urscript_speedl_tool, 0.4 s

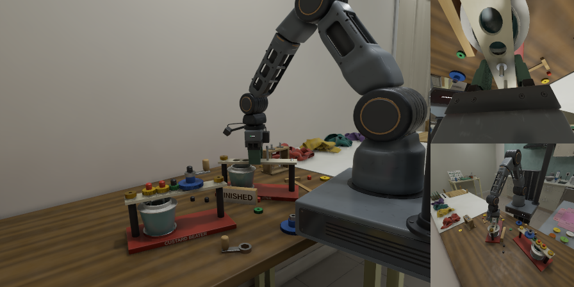R 124 239 911, 0 100 0, 28 0 96, 44. Base. Camera 365, -1 19 98, 100 6 0

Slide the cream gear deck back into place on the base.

speedl(in_tool([0.045, 0.041, -0.007, 0.01, 0.01, -0.10]), a=5)
rq_move(162)
set_base([0.000, 0.000, 0.000])
